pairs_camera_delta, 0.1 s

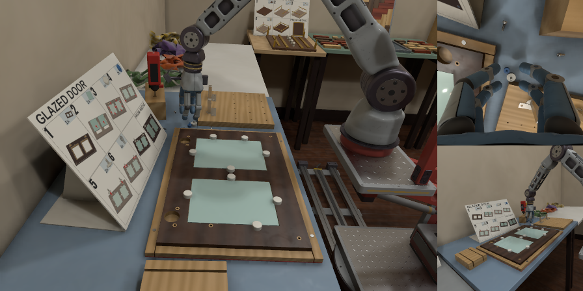R -102 -112 1092, -12 85 50, -27 -52 81, 31, tips 19 -24 147, 18 24 147, -18 24 147, -18 -24 147. Base. Camera 1356, 5 -85 -53

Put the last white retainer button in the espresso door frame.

position x=-1 y=+3 z=+3 rotation rx=+0.0 ry=+0.3 rz=+0.4 grip=+1 thumb thumb_x=+0 thumb_y=+0 thumb_z=+0 index index_x=+0 index_y=+0 index_z=+0 middle middle_x=+0 middle_y=+0 middle_z=+0 ring ring_x=+0 ring_y=+0 ring_z=+0 | base forward=+0 left=+0 turn_left=+0.0
